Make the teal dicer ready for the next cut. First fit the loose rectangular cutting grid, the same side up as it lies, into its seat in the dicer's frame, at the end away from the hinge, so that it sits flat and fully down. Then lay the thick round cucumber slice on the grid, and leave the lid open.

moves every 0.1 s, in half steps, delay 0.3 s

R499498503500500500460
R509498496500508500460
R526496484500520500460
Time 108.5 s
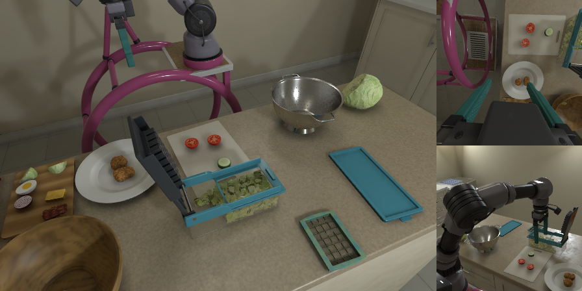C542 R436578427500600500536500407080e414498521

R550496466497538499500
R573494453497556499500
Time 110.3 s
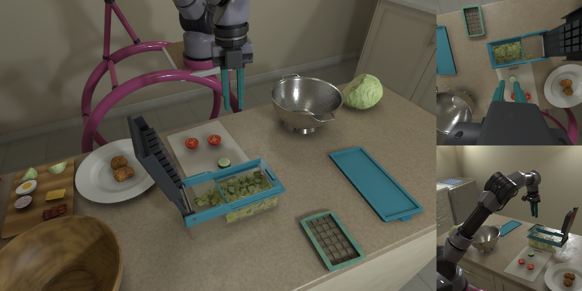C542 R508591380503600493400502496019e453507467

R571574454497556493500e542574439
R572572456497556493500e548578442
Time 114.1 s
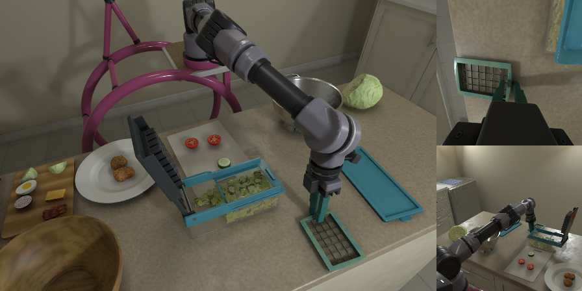C542 R557653349504599487471514595019e499567434

hold
R498498501499500498500
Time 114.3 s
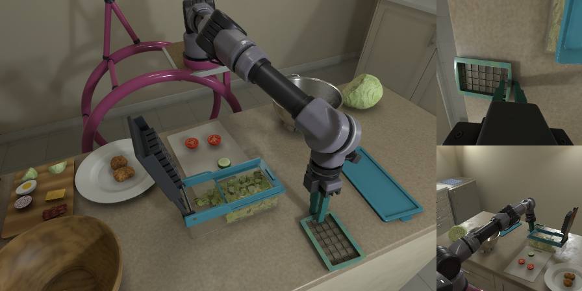C542 R557653349504599487471514595016e499568434

hold
hold
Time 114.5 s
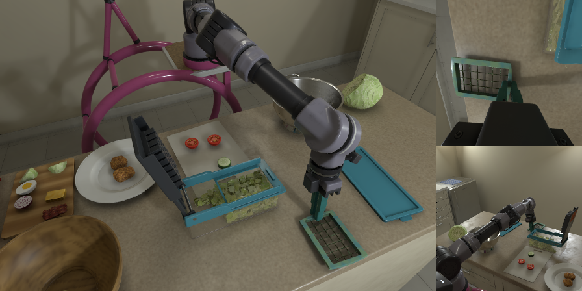C542 R557653349504599487471514595008e499568434

hold
R498482501500498500500
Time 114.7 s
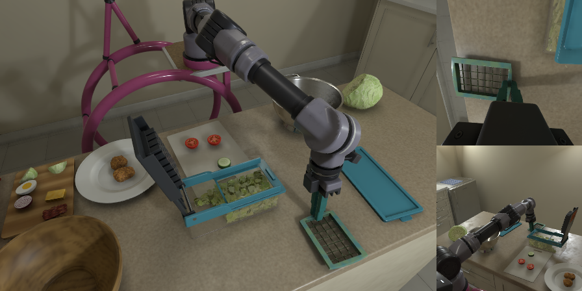C542 R557653349504599487471514595008e499568434

R496464502500494500500
R486434502499484503500
R469414505499474503500
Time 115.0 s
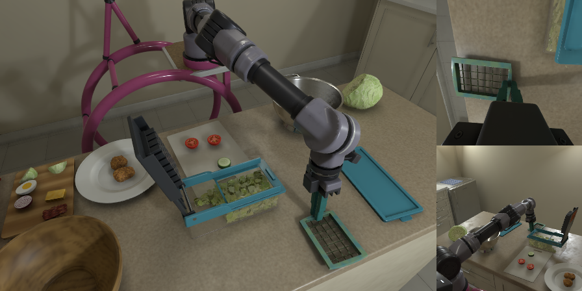C542 R557653349504599487471514595008e499568434

R449408508500462504500
R433414511501454506500
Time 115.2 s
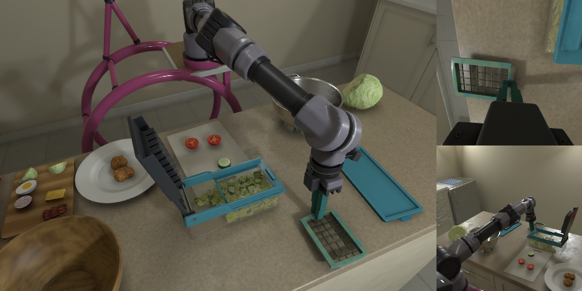C542 R557650348504599487469514594008e498566434

R424420511501448506500
R419424511501444506500
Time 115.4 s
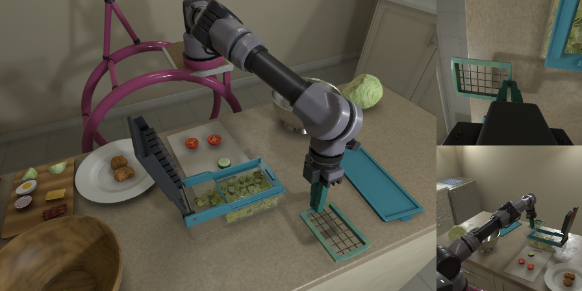C542 R554641349504599487460514591008e495560435

R411440513501438506500
R407456514501434506500
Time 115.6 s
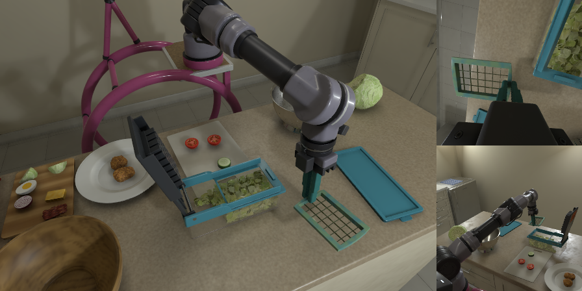C542 R547633350504599488445513583008e489553436

R405474513501432506500
R407488512499430507500
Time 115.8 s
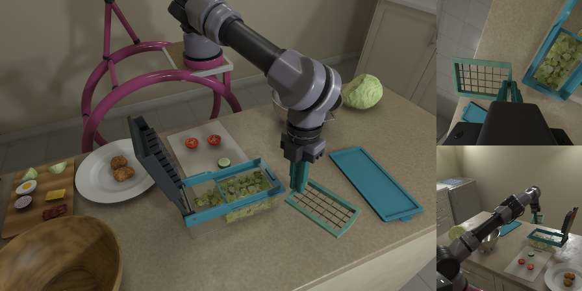C542 R539625351504599489429511570008e482547438

R407496512499428507500
R408498512501430506500
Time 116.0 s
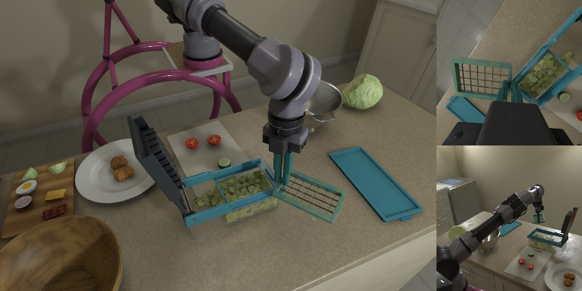C542 R529620352505599490415509551008e474543439

R415498511500434504500
R424500511500442504500
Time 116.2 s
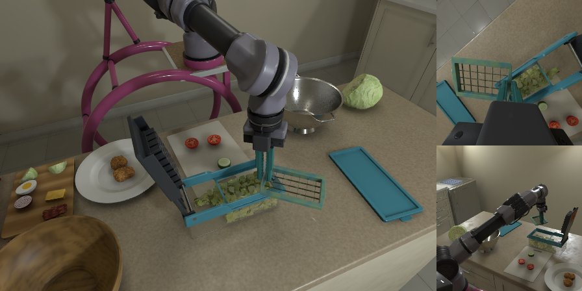C542 R520619353505599491404507528008e466540441

R434510511499454503500
R451518507501466502500
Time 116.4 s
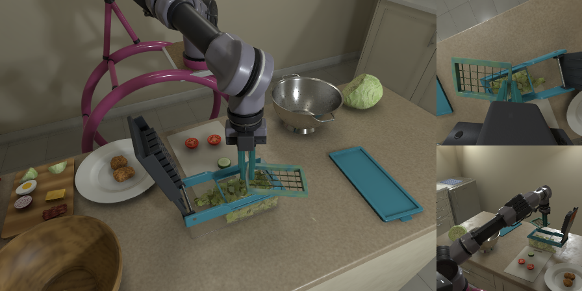C542 R510619354504600492400505502008e459539442

R468520506500478500500
R484514503500490500500
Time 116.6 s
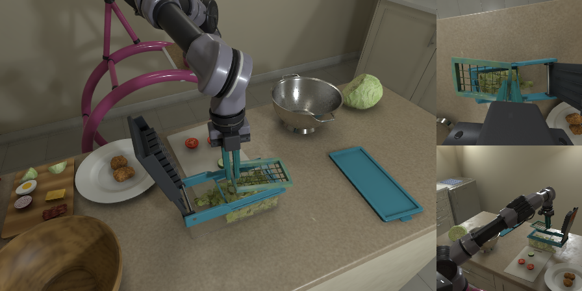C542 R502620355504600493402503480008e453539444

R493508503500496500500
R496502502
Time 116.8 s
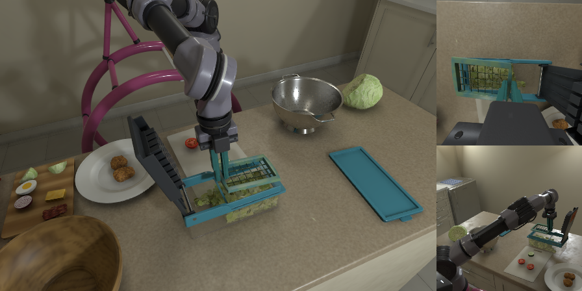C542 R496622356505600493406502467008e449540445

hold
hold
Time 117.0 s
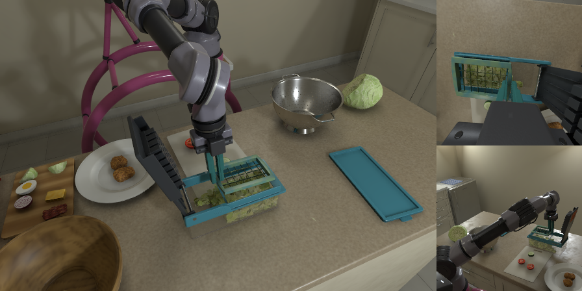C542 R494623356505600493407502463008e447540445

hold
hold
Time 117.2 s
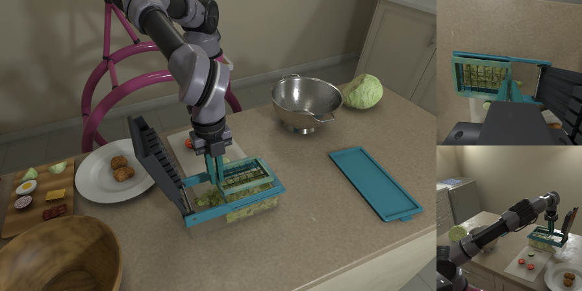C542 R494624356505600494407502462008e447541445

hold
R501498502
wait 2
R499496503
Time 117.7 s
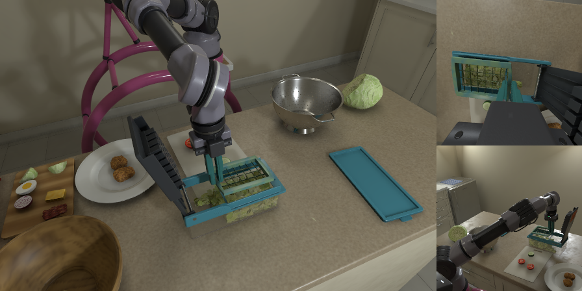C542 R494624356505600494407502463008e447541445

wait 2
R501502502
R503506503
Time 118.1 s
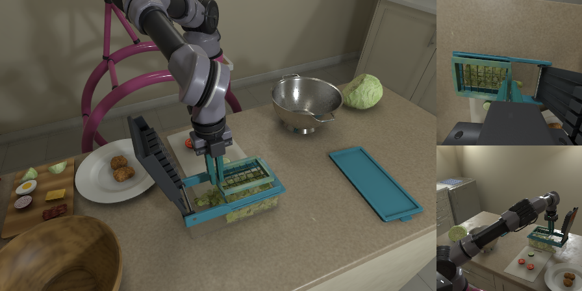C542 R494624356505600494407502463008e447541445

R506508504498500501500
R504506505
R504506505
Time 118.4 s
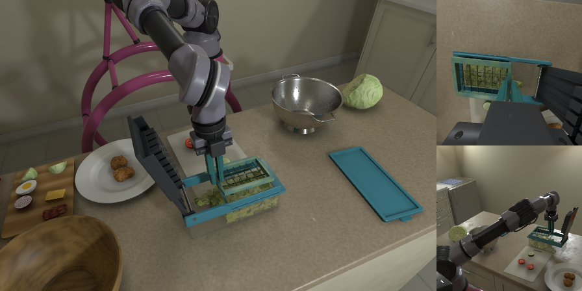C542 R495624356505600494407502463008e447541445

R502508504
R503506505
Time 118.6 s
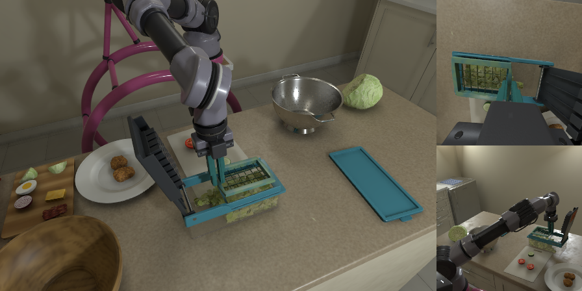C542 R495626356504600493407502463008e447541444

R499504507
R499504507
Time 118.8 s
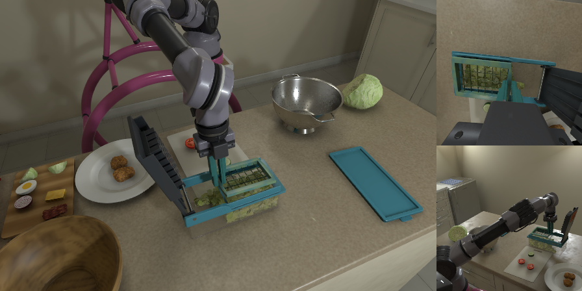C542 R496627357504600493407501463008e447541444

R500508504502500499500
R500508500
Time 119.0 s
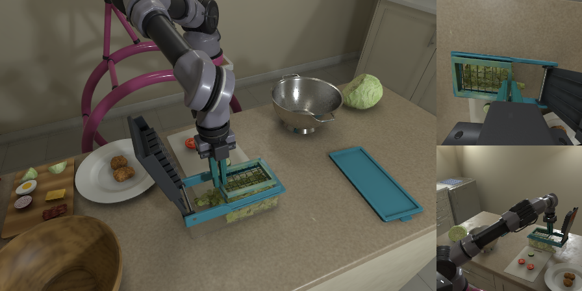C542 R496628357504600493407501463008e447542444

R499508498503500501500
R500506500503500501500
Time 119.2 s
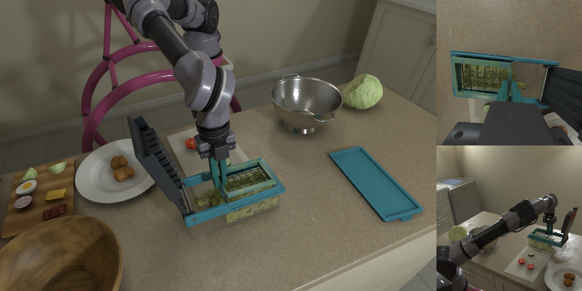C542 R496628357504600493407501463008e447542444

R501508502
R502506504502502499500
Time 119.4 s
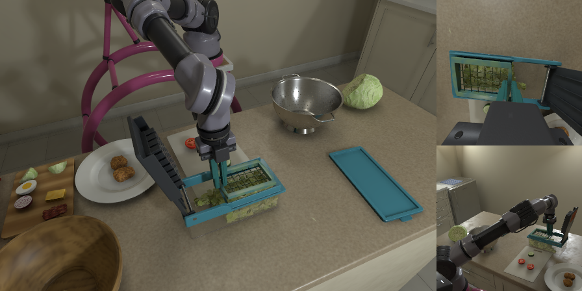C542 R496630357504600494407502463008e447543444

R503504507
R503502505506500499500
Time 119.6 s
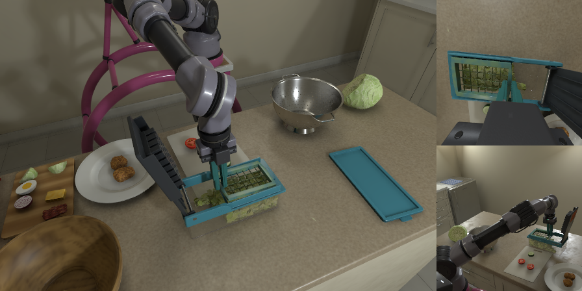C542 R497631357504600495407501463008e448543443

R499504503509500500500
R500506500510500498500
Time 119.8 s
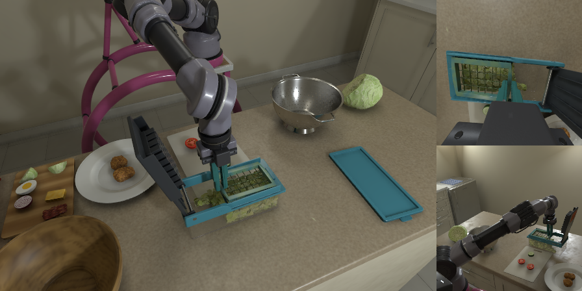C542 R497632357504600495407502463008e448544443

R500506500506500495500
R500506500
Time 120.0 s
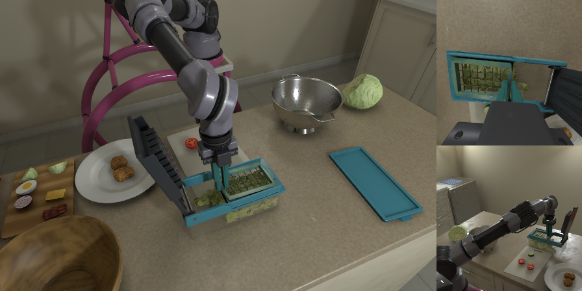C542 R497632358504600497407502463008e449545442

R498506501502500495500
R498504501
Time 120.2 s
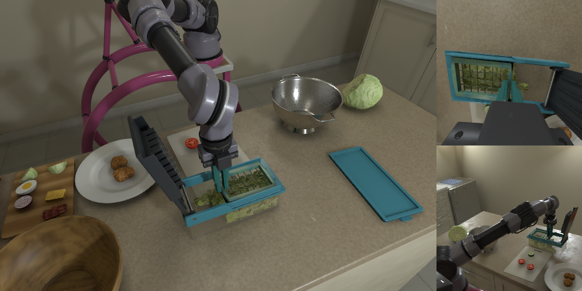C542 R497633358504600501407504463008e451547441

R496504502
hold
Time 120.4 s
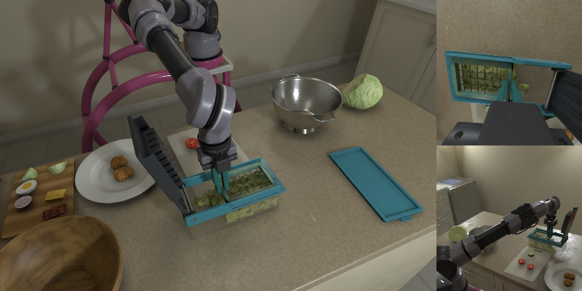C542 R497634357506600502407506463008e450548441

R499502503
hold
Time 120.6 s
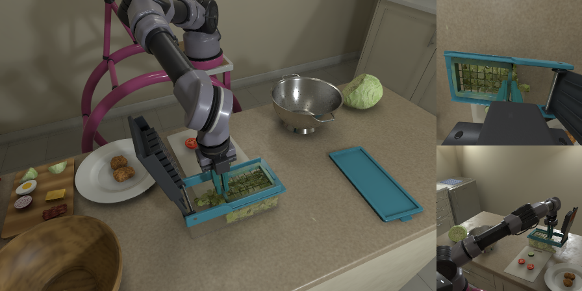C542 R497635357507600503407508464008e450549440

hold
R499500503500500500512
R499496503
R499494503
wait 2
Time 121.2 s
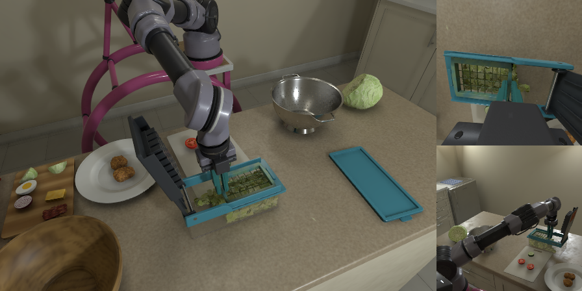C542 R497635357507600503407508464008e450549440

hold
hold
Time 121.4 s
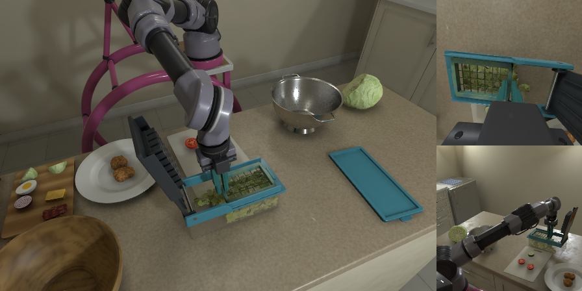C542 R497635357507600503407508464019e450549441

hold
R501482502
R503462505498500501540
R506436517497500503540
